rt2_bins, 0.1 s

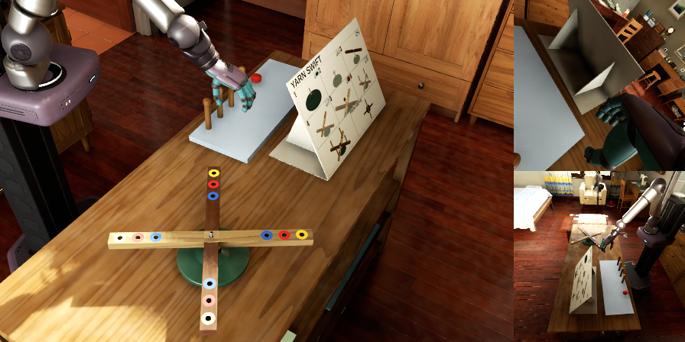R 560 115 181, 0 -1 -100, 97 25 -1, 53, tips 15 13 124, 21 80 125, 4 81 126, -13 81 121, -27 83 110. Camera 929 -912 979, -20 69 -69, 96 29 2

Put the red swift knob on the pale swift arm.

0 126 149 128 128 128 148 114 128 128 128 128 128 128 128 128 128 128 128 128 128 128 128
